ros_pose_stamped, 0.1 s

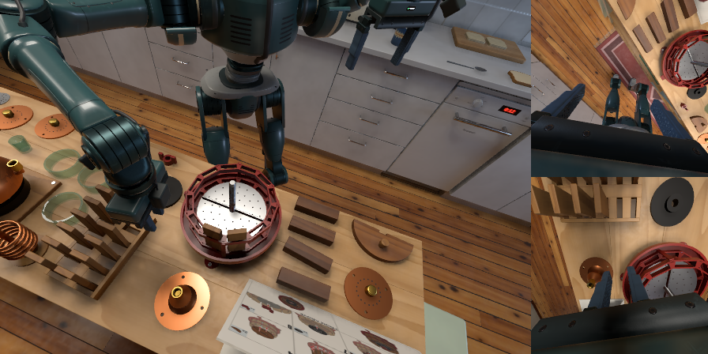R 509 -350 185, 1 -1 -100, -88 48 -1, 27. L 386 157 406, 0 0 -100, 0 -100 0, 110. Base. Camera 784 -262 653, -53 28 -80, 33 94 11
right_pose: {position: {x: 0.5093, y: -0.3496, z: 0.1850}, orientation: {x: 0.511, y: -0.859, z: 0.007, w: 0.001}}
right_gripper: {position: 0.0270}
left_pose: {position: {x: 0.3856, y: 0.1575, z: 0.4055}, orientation: {x: 1.000, y: 0.001, z: 0.000, w: 0.001}}
left_gripper: {position: 0.1100}
base: {forward: 0.0000, left: 0.0000, turn_left: 0.000}

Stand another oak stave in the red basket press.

right_pose: {position: {x: 0.4892, y: -0.3977, z: 0.1723}, orientation: {x: 0.469, y: -0.883, z: 0.005, w: 0.002}}
left_pose: {position: {x: 0.3857, y: 0.1576, z: 0.4055}, orientation: {x: 1.000, y: 0.001, z: 0.000, w: 0.001}}
